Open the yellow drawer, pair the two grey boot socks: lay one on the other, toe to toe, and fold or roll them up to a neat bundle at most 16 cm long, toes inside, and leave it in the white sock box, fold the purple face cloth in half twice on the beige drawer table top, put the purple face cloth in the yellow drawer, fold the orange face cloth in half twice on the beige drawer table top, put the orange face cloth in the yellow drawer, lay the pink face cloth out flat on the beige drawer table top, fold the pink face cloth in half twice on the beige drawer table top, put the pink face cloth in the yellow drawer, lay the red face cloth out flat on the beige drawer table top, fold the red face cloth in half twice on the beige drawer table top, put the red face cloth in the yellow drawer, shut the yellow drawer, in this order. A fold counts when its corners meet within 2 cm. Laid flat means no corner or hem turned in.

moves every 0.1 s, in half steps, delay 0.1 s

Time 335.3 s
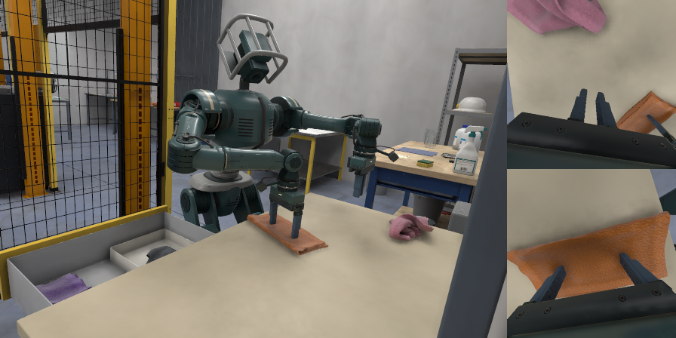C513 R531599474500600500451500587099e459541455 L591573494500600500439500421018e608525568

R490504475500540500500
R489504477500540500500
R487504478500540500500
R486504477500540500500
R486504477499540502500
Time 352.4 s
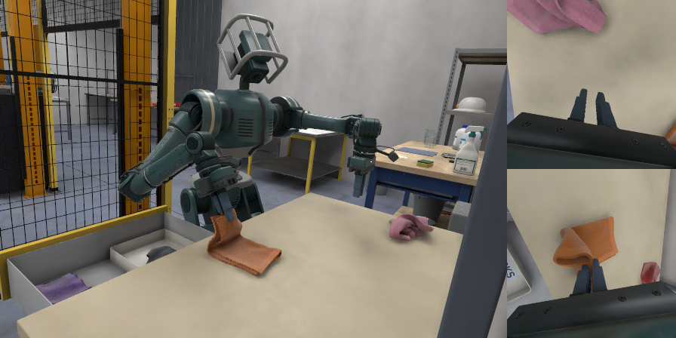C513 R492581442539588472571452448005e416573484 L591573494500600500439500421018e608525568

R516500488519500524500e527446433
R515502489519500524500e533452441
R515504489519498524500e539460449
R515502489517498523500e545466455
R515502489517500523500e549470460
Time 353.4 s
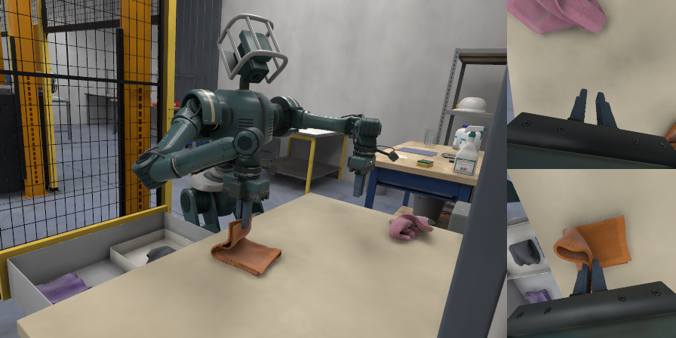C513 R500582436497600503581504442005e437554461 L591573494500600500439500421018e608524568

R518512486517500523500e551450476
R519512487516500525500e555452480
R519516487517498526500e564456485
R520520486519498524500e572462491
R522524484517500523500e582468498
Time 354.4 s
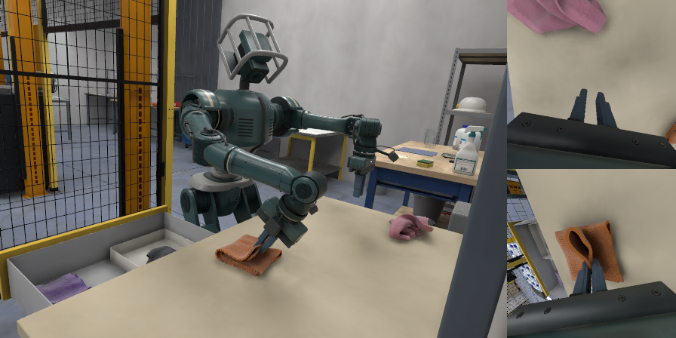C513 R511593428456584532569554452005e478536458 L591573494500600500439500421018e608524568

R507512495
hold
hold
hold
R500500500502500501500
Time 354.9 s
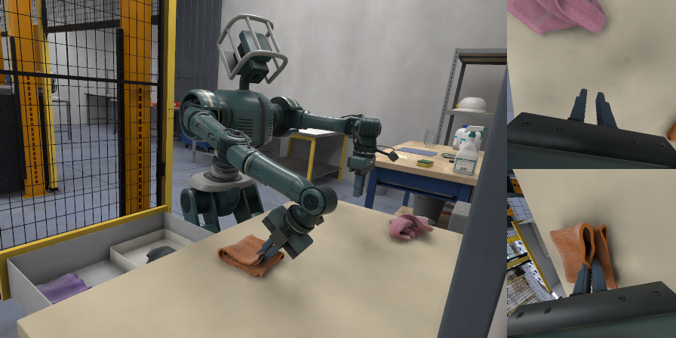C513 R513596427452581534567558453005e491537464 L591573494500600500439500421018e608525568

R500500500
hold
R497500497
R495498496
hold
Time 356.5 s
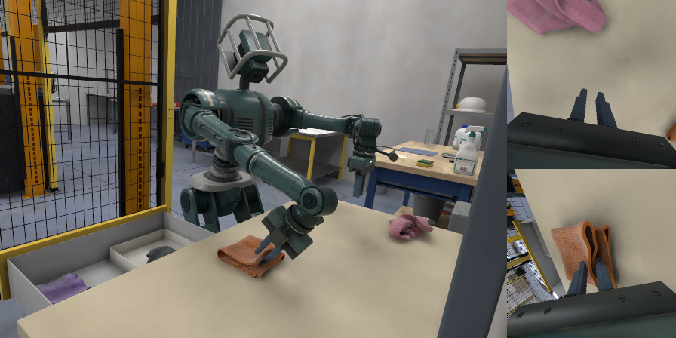C513 R512595426452581534566559454017e496536468 L591573494500600500439500421018e608524568

R500498500e490498494
Re497498497
hold
hold
hold
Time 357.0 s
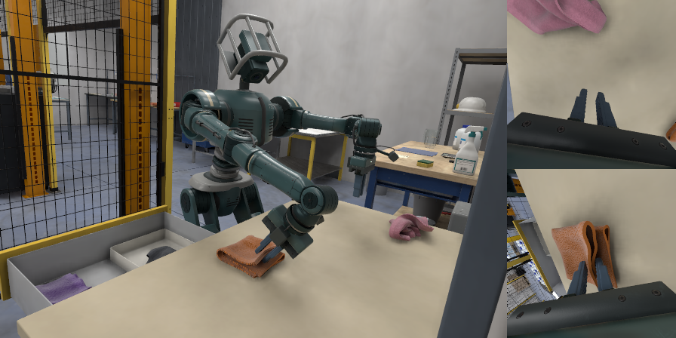C513 R513595426452581534566559454017e495536466 L591573494500600500439500421018e608525568

hold
R503500497498500499500e518500513
R505500494497500497500e531496525
Re525496520
hold
hold
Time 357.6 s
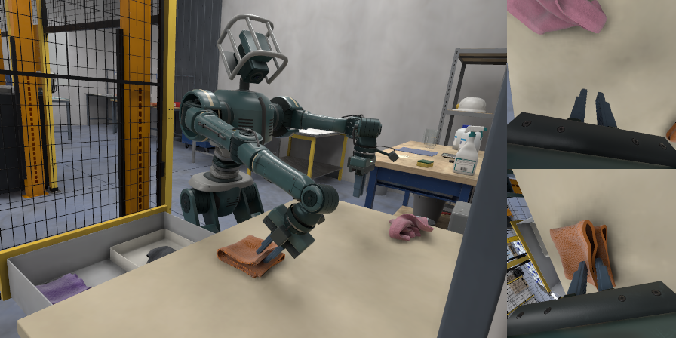C513 R513595425453582533567557453017e499536469 L591573494500600500439500421018e608525568

hold
hold
hold
R505504494498500496500e456506472
R505504494494500492500e410514445
R500500497491502486500e393512443
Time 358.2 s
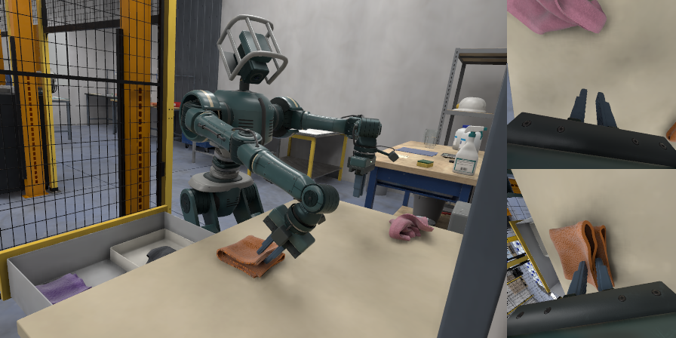C513 R514595425454583532568556452017e496536467 L591573494500600500439500421018e608525567

R504496495486502480500
R509500492483502477500
R516502488484504475500
R519500487486504477500
R520500486487504481500
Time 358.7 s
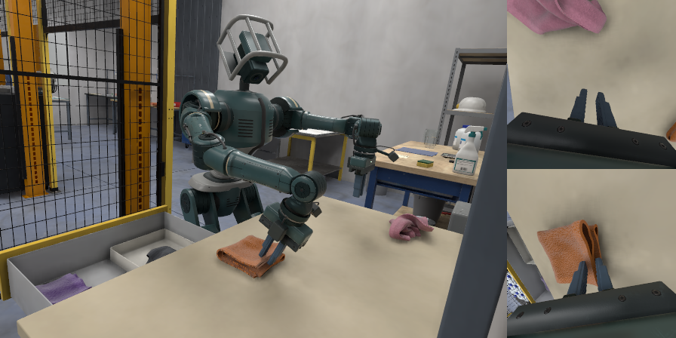C513 R516595422472594520576535444017e471539456 L591573494500600500439500421018e608525568

R518498486488502484500
R516496488491502486500
R512490492492502488500
R507484495494502492500
R503482497495500496500
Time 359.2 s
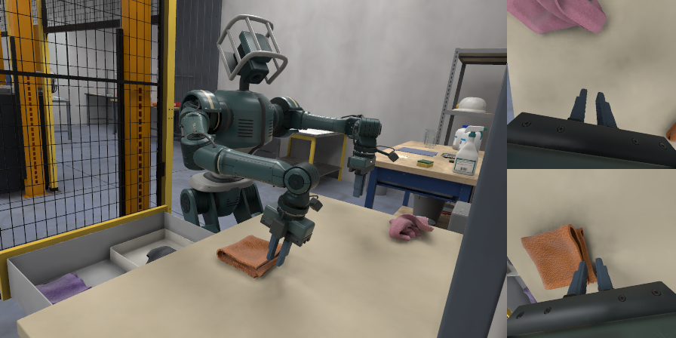C513 R520594420484598512578520440017e467539456 L591573494500600500439500421018e608525568

R504480498495500496500
R503482500497500495500
R501486498498500496500
R501492498
hold
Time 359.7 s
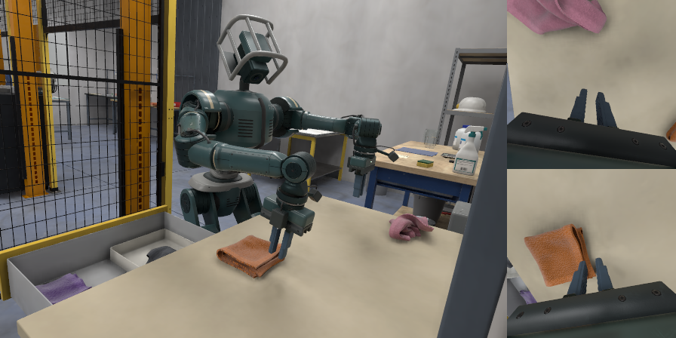C513 R521590419489599509578514440017e464537455 L591573494500600500439500421018e608525568

hold
hold
R495500503498500499540
R489500509497500497540
R480500514497500495540
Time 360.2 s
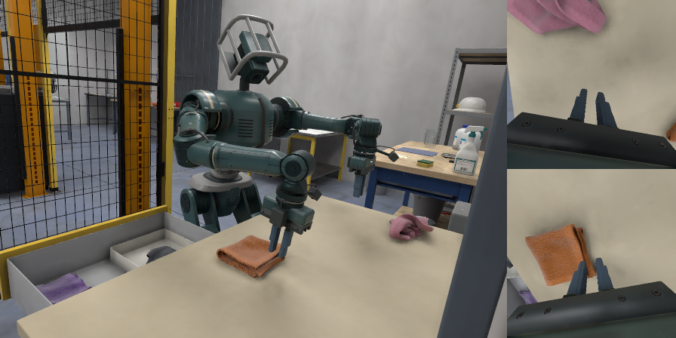C513 R521589420489599508579513440022e463537455 L591573494500600500439500421018e608525568

R477502517495500493540
R474502517495500493540
R474500517495500493532
R474502517495500493500
R476504519497500495500
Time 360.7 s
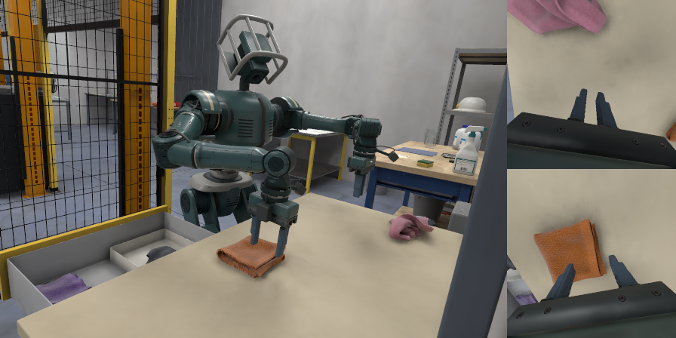C513 R514589424495600503579506439067e450539454 L591573494500600500439500421018e608525568

R476506519498500496500
R474506517497500495500
R474508517
R478510516497500497500
R487520512
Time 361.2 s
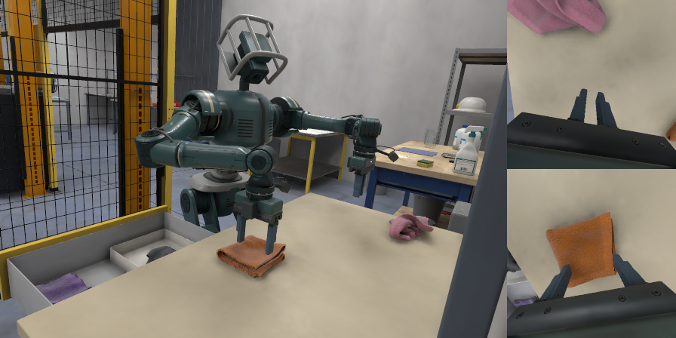C513 R507591429499600500579501439076e439540456 L591573494500600500439500421018e608525568

R492528506
R496526502
R497518500
R500510500
hold
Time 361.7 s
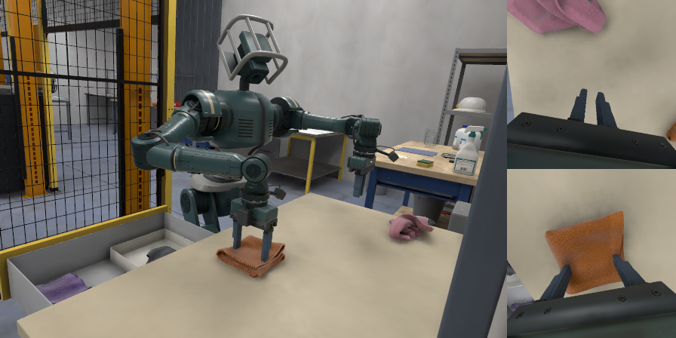C513 R506597430500600499579500439076e436541457 L591573494500600500439500421018e608525568

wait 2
R499504502
R500506500
R500508500
hold
R499508502
hold
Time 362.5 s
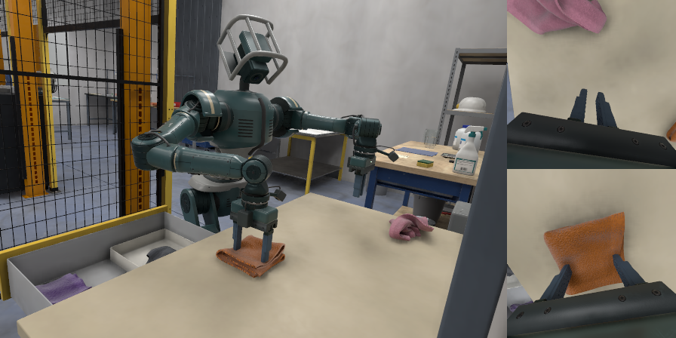C513 R506597430500600499579500439076e436542457 L591573494500600500439500421018e608525568

R499508502
R499510502
hold
hold
R499510502
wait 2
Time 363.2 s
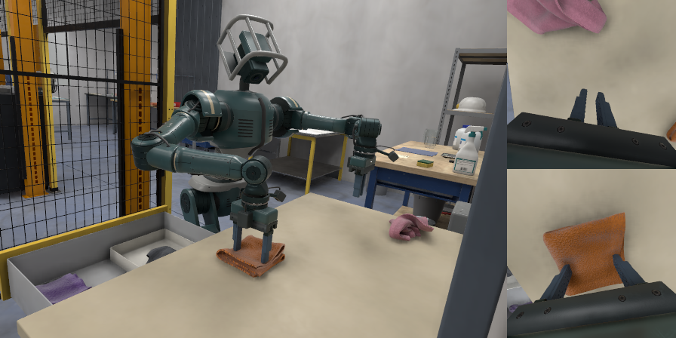C513 R506598430500600499579500439076e436542457 L591573494500600500439500421018e608525568

hold
R499510502501500498490
R499510502501500498490
R499510502500500500490
R499510502500500500490
R500510500500500500490
R498510499502500501490
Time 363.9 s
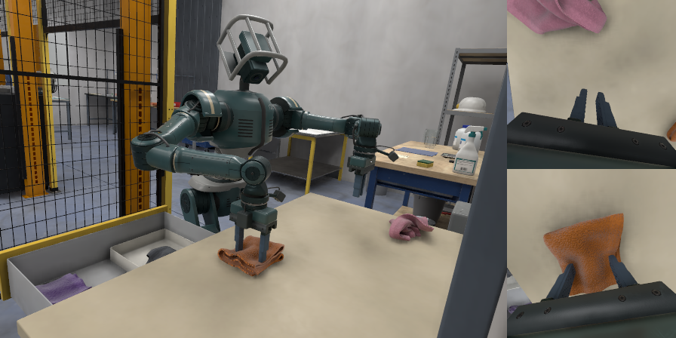C513 R506598430501600499579499439058e435542457 L591573494500600500439500421018e608525568

R498510499502500501490
R499508502500500500490
R499510502500500500490
R499510502500498500490
R500510500502498501490
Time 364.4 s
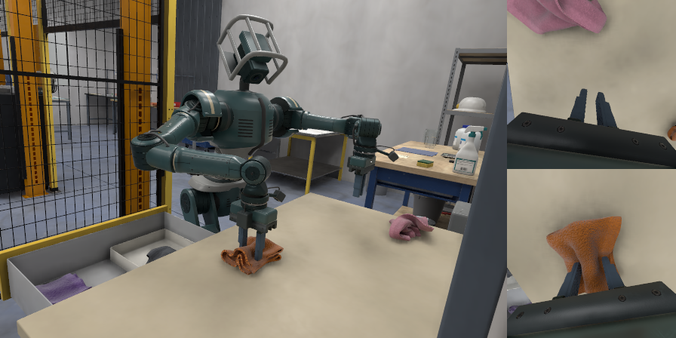C513 R506598430501600499579499439038e435542457 L591573494500600500439500421018e608525568

R498510499502500501490
R497510500502500501490
R497510500500500500490
R497512500500500500490
R497512500502500501490
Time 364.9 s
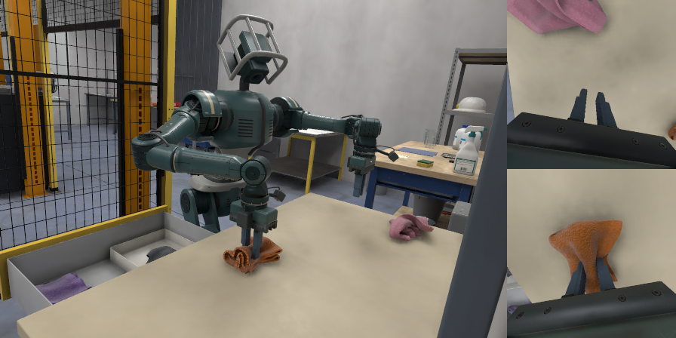C513 R506598430501600499580499439020e435542457 L591573494500600500439500421018e608525568

R497512500500500503490
R499510502500500503491
R499510502502500501491
R497512500500500500491
R497512500500500500500
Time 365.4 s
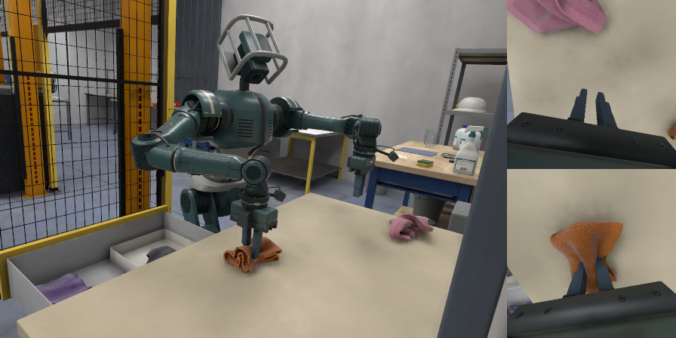C513 R506598430501600500579499439018e436542457 L591573494500600500439500421018e608525568

R497510500
hold
hold
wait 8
R497490500
R493478499
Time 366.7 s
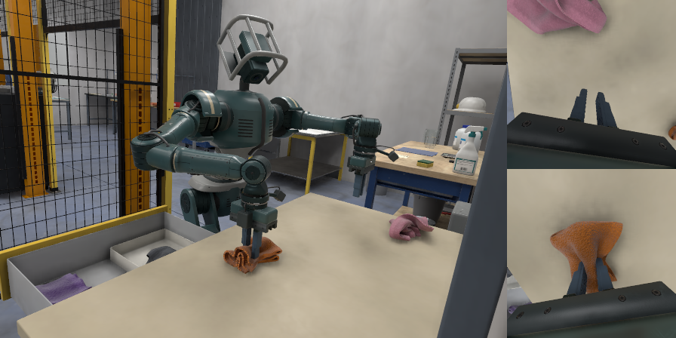C513 R506597430501600499579499439017e435542457 L591573494500600500439500421018e608525568

R483468495502500501500
R470458492
R454462486
R439474484
R432482483
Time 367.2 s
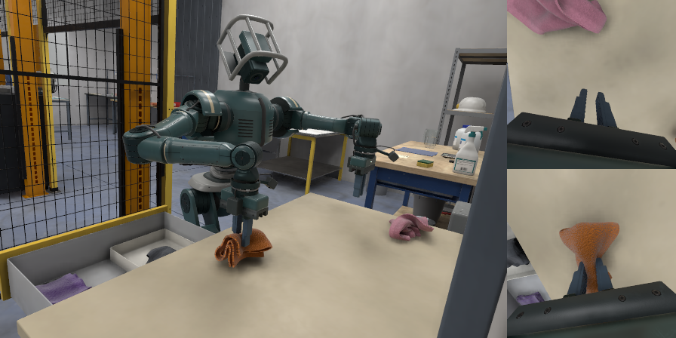C513 R498589428500600500579500439017e430538457 L591573494500600500439500421018e608525567

R431484482
R430490483
R430496486
R430500486499500502500
R430502486
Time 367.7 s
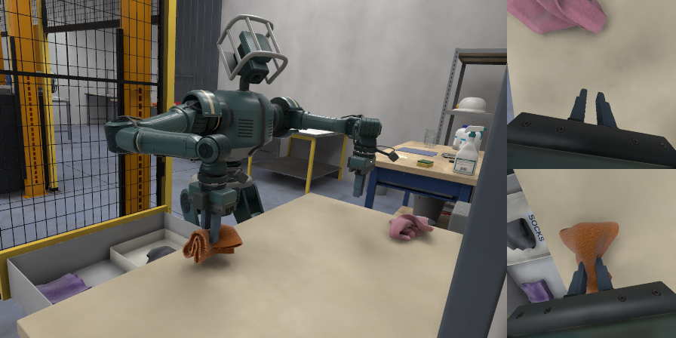C513 R479586424500600500579500439017e416534462 L591573494500600500439500421018e608525568

R428504488
R427504486
R427502486
R428502488
R428504488
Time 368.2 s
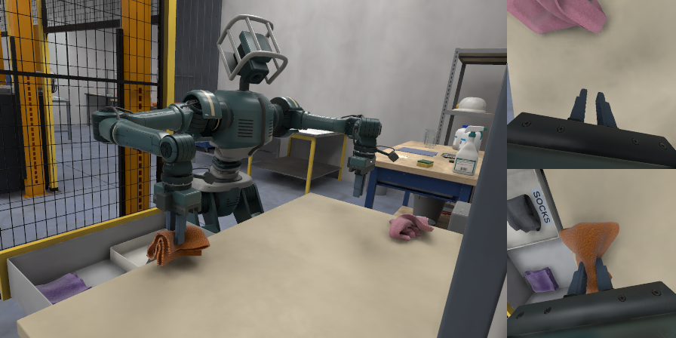C513 R460586420500600500579500439017e405529469 L591573494500600500439500421018e608525568

R428504488
R430510489
R430514489
R429516490
R429516490
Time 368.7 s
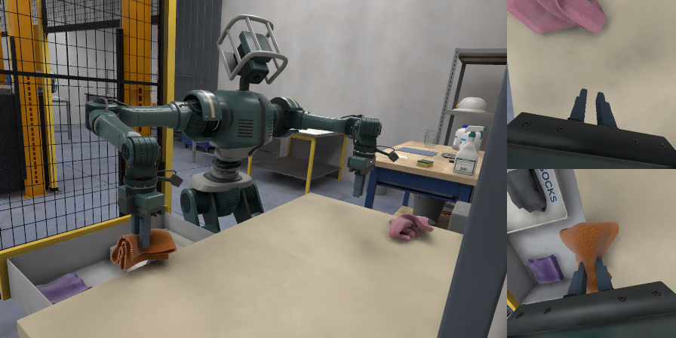C513 R440589417499600500579500439017e397524476 L591573494500600500439500421018e608525568

R430516492
R431518490
R430516489
R431520490
R447536493
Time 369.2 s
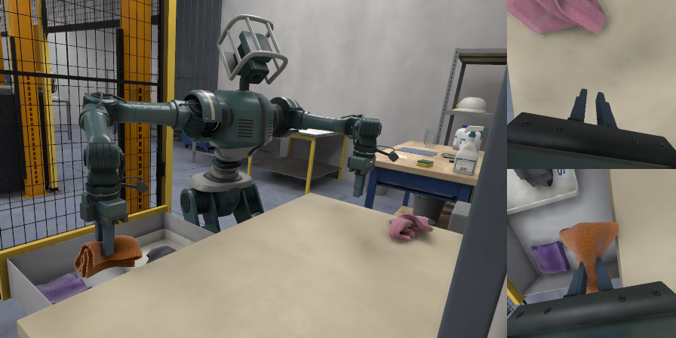C513 R421593414500600500579500439017e393520481 L591573494500600500439500421018e608525568

R463556494
R471566493
R474568493
R478568494
R486570495
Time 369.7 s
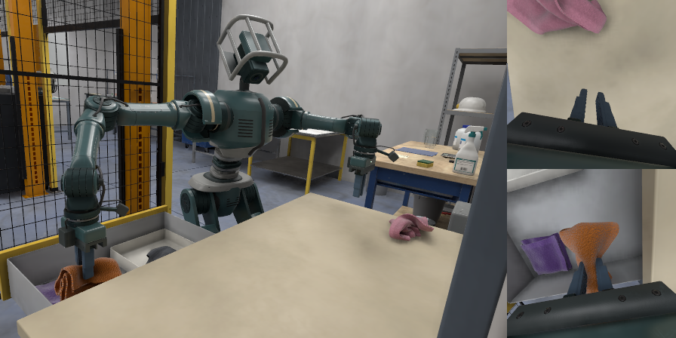C513 R412609413500600500579500439017e394522479 L591573494500600500439500421018e608525568

R493572496
R500568497
R503556497
R501540498
R498522499
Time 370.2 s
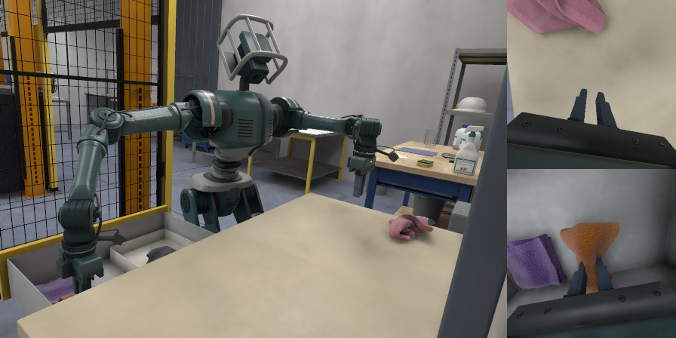C513 R411627412500600500579500439017e400531474 L591573494500600500439500421018e608525568

hold
hold
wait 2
R503502500
R503504500
R504508498
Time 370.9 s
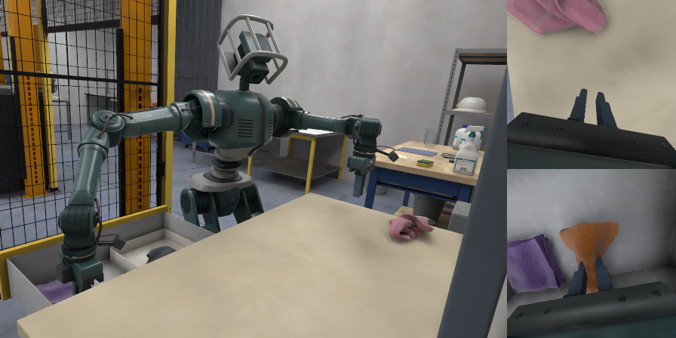C513 R411628412500600500579500439017e400532474 L591573494500600500439500421018e608525568

R503512497
R503514497
R501512498
R503512500
R500512500
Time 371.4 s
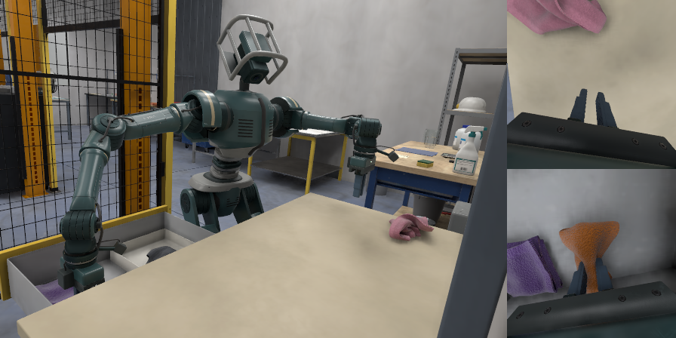C513 R411632411499600500579500439017e402534473 L591573494500600500439500421018e608525567

R496512502
R495510503
R496508505
R497506503
hold
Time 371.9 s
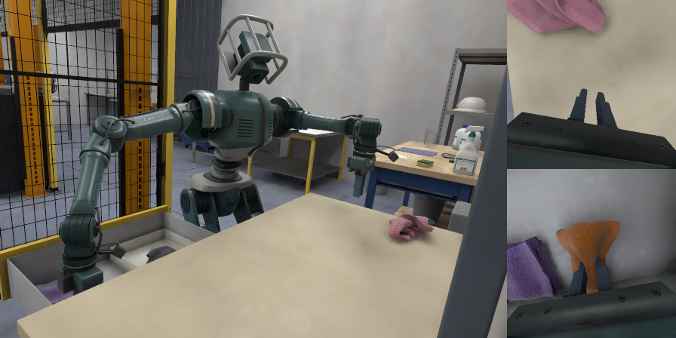C513 R410634412500600500579500439017e402535472 L591573494500600500439500421018e608525567

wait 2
R500502500
hold
R501504498500498497500
R503506497
hold
R503504500
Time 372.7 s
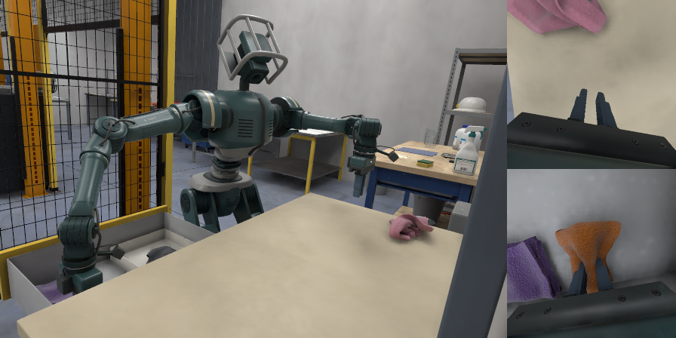C513 R410635412501600500580499440017e403536472 L591573494500600500439500421018e608525568

R503504500498500499500
hold
R501504498
hold
hold
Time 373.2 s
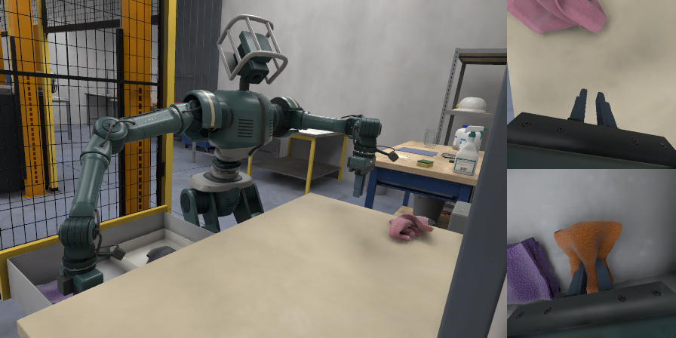C513 R411636412501600499580499439017e403536472 L591573494500600500439500421018e608525567

R500502500
hold
hold
R500504500
hold
hold
R500504500
hold
hold
R500506500
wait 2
R500504500500500500540
R500504500500500500540
R500504500500500500540
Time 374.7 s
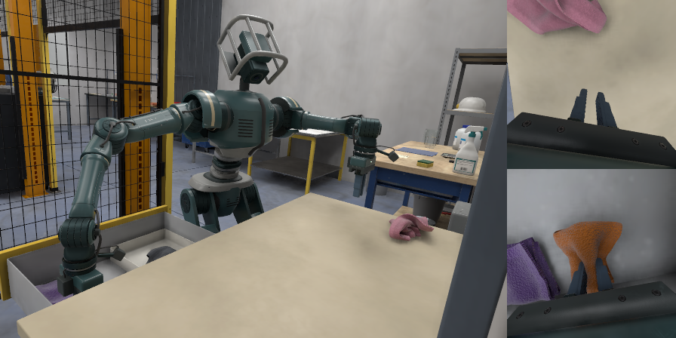C513 R411636412501600499579499439017e403536472 L591573494500600500439500421018e608525568

R500504500500500500540
R500502500500500500540
R500502500500500500534
hold
hold
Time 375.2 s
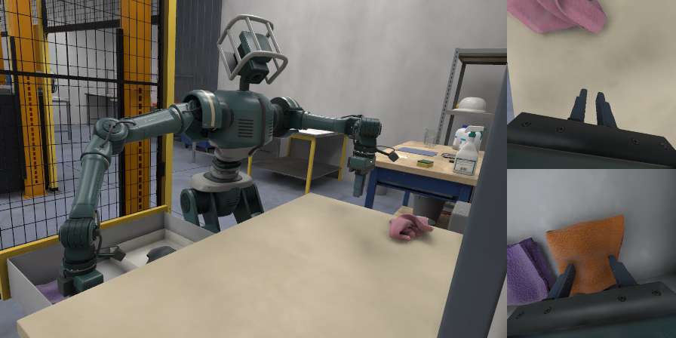C513 R411636412501600499579499439066e403536472 L591573494500600500439500421018e608525568

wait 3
R499504502
hold
R499504502
hold
R499504502
hold
R499506502
hold
R499504502
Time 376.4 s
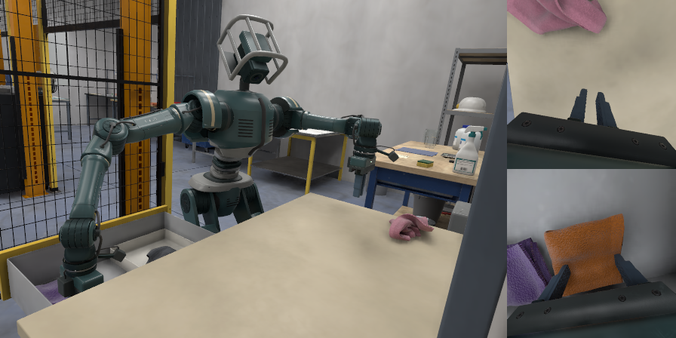C513 R411636411501600499579499439081e403537472 L591573494500600500439500421018e608525568

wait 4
R499506502
hold
hold
R499494502
R499484502
R499472504502500501500
R503462505
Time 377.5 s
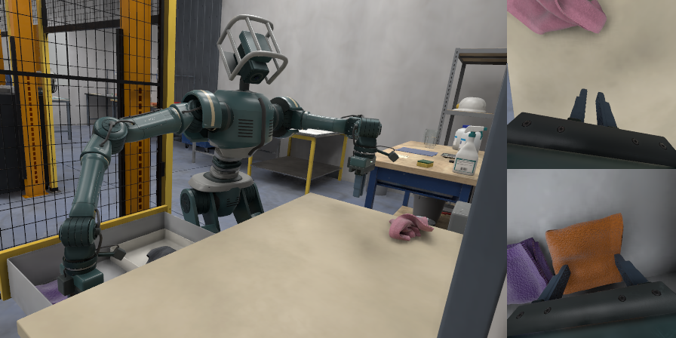C513 R411634412501600499580499439082e402534473 L591573494500600500439500421018e608525567

R511460512
R518464519
R521466521
R520468520
R515474516
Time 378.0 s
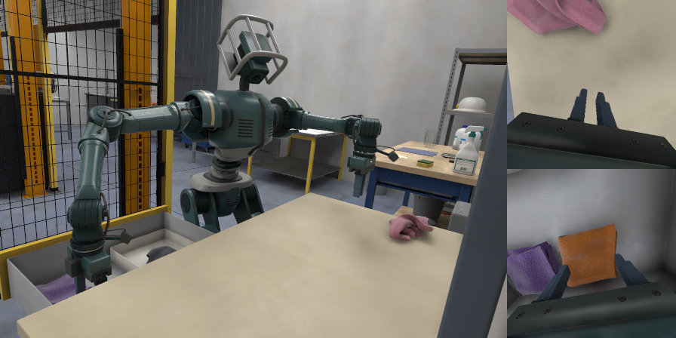C513 R415624416500600500579500439082e397527476 L591573494500600500439500421018e608525567

R514482512
R508490507
hold
hold
hold
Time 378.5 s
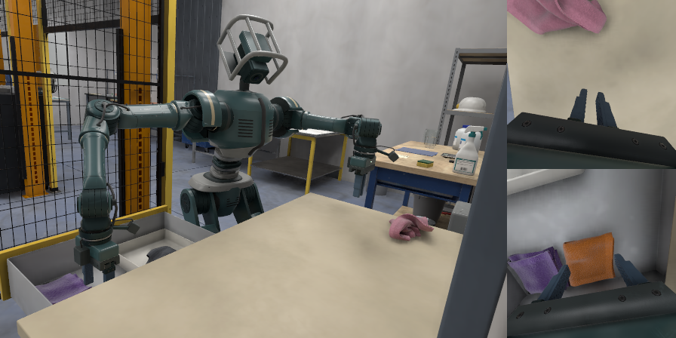C513 R417621418500600500579500439082e396525477 L591573494500600500439500421018e608525567

R503484505503500500462 L512500505500502500515
R508464512 L526500513500506500500
R514442520500500500500 L542500521500508500500
R520428526 L551500527501510498500
R526426531500494500500 L556500528501512498500
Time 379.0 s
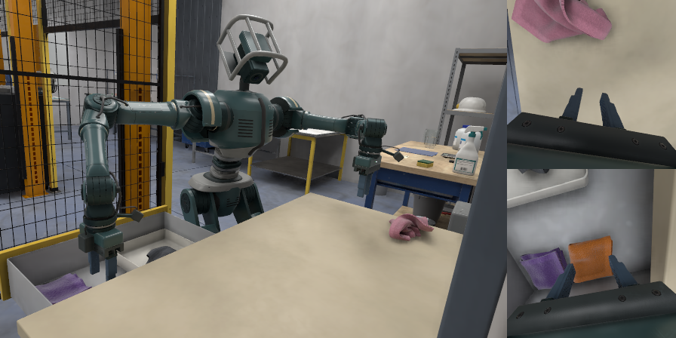C513 R419612421500600501579500439058e393521480 L598573497500600500436500424033e610525571

R532430533500488500500 L555502525500512500500
R543438536500480500500 L554502524500510500500
R552444538502472501500 L551504524500510500500
R555446540502468501500 L551504524500510500500
R555448540501468498500 L551504524500510500500
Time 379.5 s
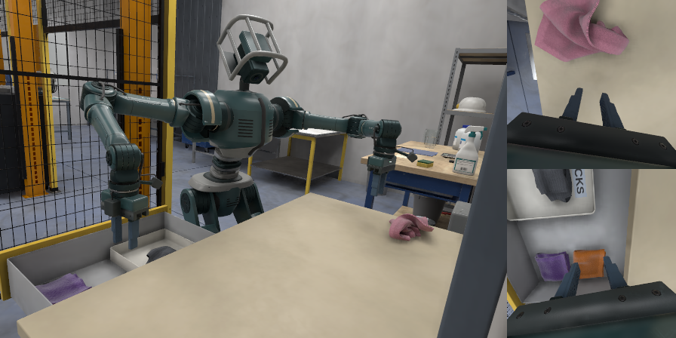C513 R430594431499600500589501454044e389512487 L612574504500600500428500431033e613525578

R556454539501468498500e495504506 L548504521500510500500
R559462539500468500500 L544506520500510500500
R560472537500466500500 L539510516500510500500
R563480537500464500500 L535512515500508500500
R565482536500464500500 L533510513501506498500
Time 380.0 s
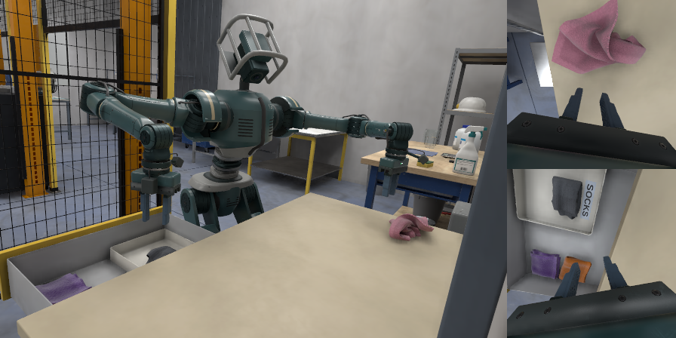C513 R446584441500600500599500483044e388512487 L624575509500600500422500438033e614525584

R565482536503464500500 L533510513501506498500
R562482536503464500500 L533510513500506500500
R563484537500464500500 L533512513500508500500
R563484537500464500500 L533510513500508500500
R563484534500464500500 L532510512500506500500
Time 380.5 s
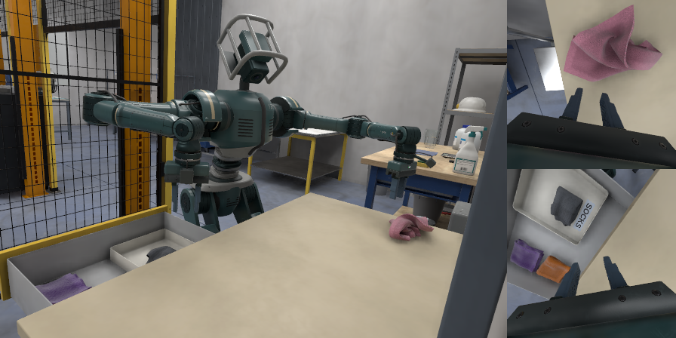C513 R463579451499600500598501517044e393519480 L633578513500600500418500443033e615526586

R562486536500464500500 L526510510498506499500
R562490539500464500500 L519512506
R561492540501464498500 L516514503500504500500
R559492539501464498500 L517514502500504500500
R559492539500464500500 L517512502500504500500
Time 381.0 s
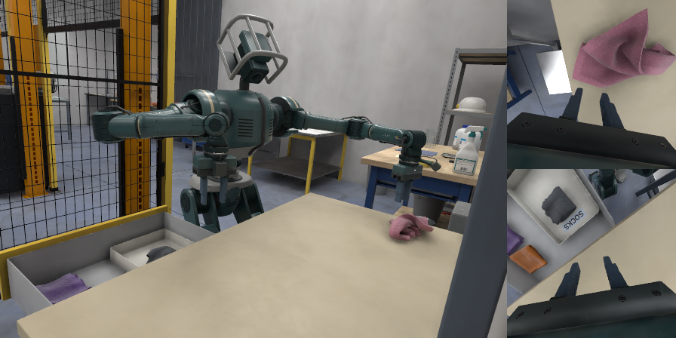C513 R480575461500600500587500549044e404529469 L640581515500600500415500447033e615527586

R559492539500464500500 L516512503500504500500
R559494539500464500500 L516514503500504500500
R558494537500466500500 L517514505500504500500
R547494531500472500500e561512476 L513510503500504500500
R533496523500480500500e541494483 L509506502
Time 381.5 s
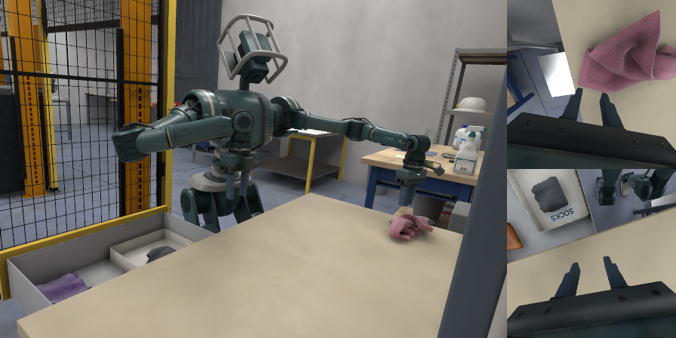C513 R495573471499600500566501575044e423538460 L644585516500600500413500450033e615528585

R516498512500488500500e516490490 L504502501
hold
R500500500
hold
L501502498
L501508498
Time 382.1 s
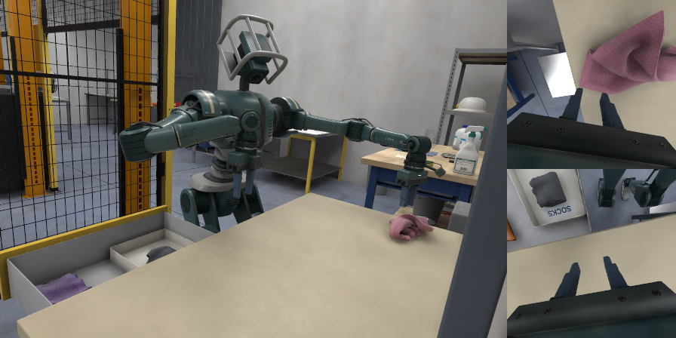C513 R498573474499600500561501580044e428537458 L645585516500600500413500451033e615529585

L501518498500498500500
L503530500500494500500
L504540498500492500500
L503542497500492500500
L503540497500494500500
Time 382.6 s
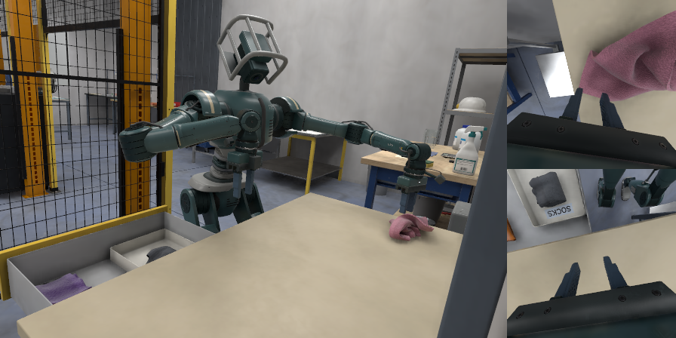C513 R498573474499600500561501580044e428537458 L646593515500600500415500447033e614532584

L503532500
L502524501
hold
L500504500
hold
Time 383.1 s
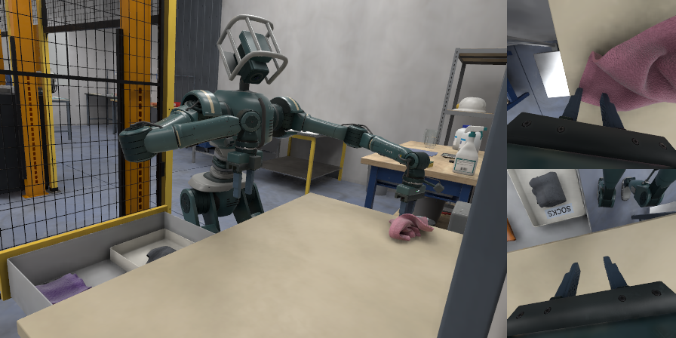C513 R498573473499600500561501579044e428537458 L646599515500600500416500445033e613535583

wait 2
L498502499
L500506500
L500508500
L500508500
L500510500
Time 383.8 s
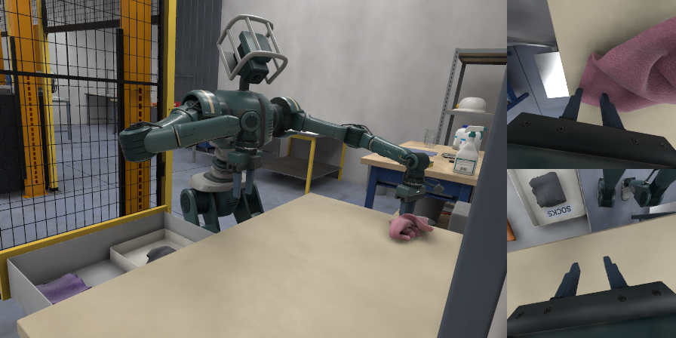C513 R498573474499600500561501579044e428537458 L646600515500600500416500445033e613535582

hold
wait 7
L500508500500500500490
L500508500500500500490
L502508501501498498490
L500508503503498500490
